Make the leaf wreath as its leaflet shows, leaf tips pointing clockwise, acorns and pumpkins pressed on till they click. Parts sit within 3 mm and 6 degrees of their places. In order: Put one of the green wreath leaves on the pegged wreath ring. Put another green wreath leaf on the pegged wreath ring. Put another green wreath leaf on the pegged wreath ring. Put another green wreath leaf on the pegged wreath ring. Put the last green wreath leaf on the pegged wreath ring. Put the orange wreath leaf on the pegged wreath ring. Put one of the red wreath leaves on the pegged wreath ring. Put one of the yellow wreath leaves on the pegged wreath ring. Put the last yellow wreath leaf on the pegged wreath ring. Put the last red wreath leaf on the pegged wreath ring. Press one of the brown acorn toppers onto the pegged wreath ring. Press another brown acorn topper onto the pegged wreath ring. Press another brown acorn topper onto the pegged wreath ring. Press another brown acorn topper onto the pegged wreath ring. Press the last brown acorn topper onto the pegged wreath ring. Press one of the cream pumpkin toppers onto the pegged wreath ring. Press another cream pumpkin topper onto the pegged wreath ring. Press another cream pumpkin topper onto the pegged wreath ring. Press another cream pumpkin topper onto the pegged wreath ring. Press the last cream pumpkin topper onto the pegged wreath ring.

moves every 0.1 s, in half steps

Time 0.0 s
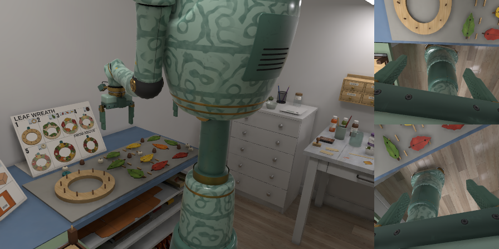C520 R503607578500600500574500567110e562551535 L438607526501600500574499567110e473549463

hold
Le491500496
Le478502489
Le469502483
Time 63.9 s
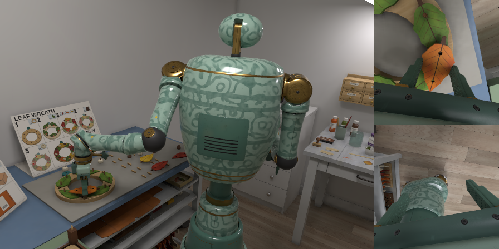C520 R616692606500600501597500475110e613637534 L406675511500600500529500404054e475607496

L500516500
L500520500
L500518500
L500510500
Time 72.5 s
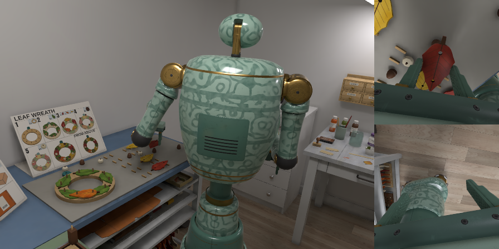C520 R616692606500600501597500475110e613637534 L461669624501600499598499482054e456630555

L394500469500452502500e480486464
L398500460500452502500e484488461
L403500451500452502500e487490458
L406498443500452502500e492490455
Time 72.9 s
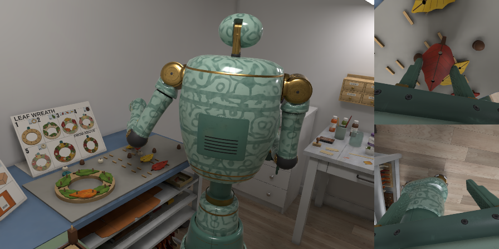C520 R616692606500600501597500475110e613637534 L440669615501600499599499517054e452627547

L413500434500452502500e497490452
L420500428500452502500e501490451
L426500421500452502500e504490448
L434500415500452502500e510490447
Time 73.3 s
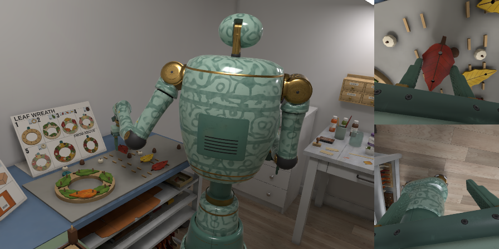C520 R616692606500600501597500475110e613637534 L423669600500600499587500550054e452625537

L439500408500452502500e515490446
L447500403498452500500e519490447
L453500401498454500500e520490449
L460500400500452502500e526490451
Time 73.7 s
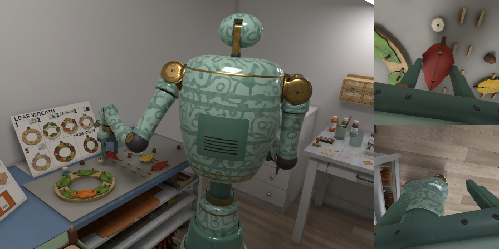C520 R616692606500600501597500475110e613637534 L412669580501600499564500576054e456623526

L464502399500452502500e529490453
L470508399500454502500e530490458
L475514404498458500500e531494466
L483520430498470501500
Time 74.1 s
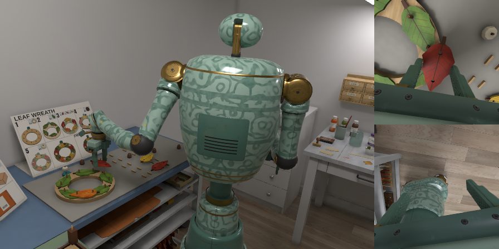C520 R616692606500600501597500475110e613637534 L406671559501600499537501593054e462621517

L491524459500484502500
L498518483
hold
hold
hold
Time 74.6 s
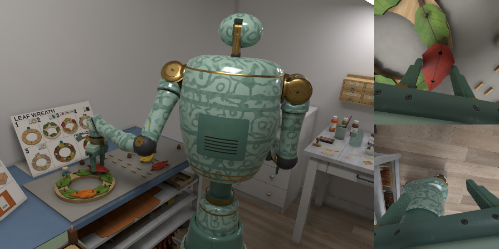C520 R616692606500600501597500475110e613637534 L406674556500600499533501594054e465622516

hold
L500502500500500498500
L498504500
L498508500
L500510500
